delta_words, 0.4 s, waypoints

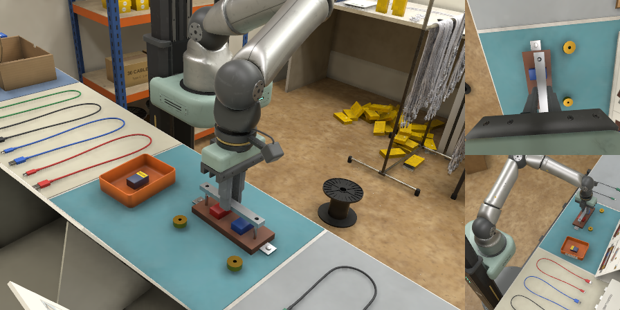R 22 471 615, 0 100 0, -70 0 -71, 17. Base. Camera 1337, 3 52 85, 100 -5 0

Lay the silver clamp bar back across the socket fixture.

R down 12 tipaway 0 close 17 B500500500
